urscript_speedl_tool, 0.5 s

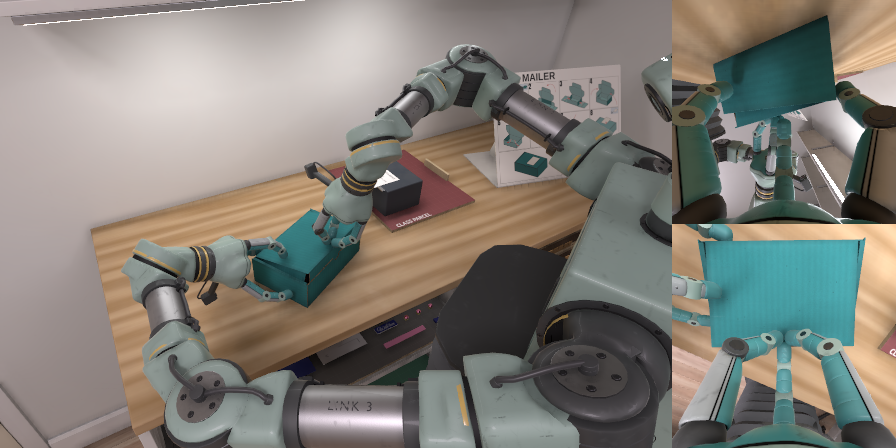R 6 548 654, -26 95 17, 87 16 47, 3, tips 0 -10 146, 9 5 147, -8 5 147. L -97 569 613, 72 42 56, -69 31 65, 83, tips 0 69 147, 60 -35 146, -9 -5 147. Base. Camera 650, 2 62 79, 100 -3 0

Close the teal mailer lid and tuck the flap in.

speedl(in_tool([-0.010, 0.006, 0.037, 0.00, 0.00, 0.00]), a=5) # right
rq_move(249) # right
set_thumb([0.000, 0.000, 0.000]) # right
set_index([0.000, 0.000, 0.000]) # right
set_middle([0.000, 0.000, 0.000]) # right
speedl(in_tool([0.000, 0.000, 0.000, 0.00, 0.00, 0.00]), a=5) # left
rq_move(107) # left
set_thumb([0.000, 0.000, 0.000]) # left
set_index([0.000, 0.000, 0.000]) # left
set_middle([0.000, 0.000, 0.000]) # left
set_base([0.000, 0.000, 0.000])
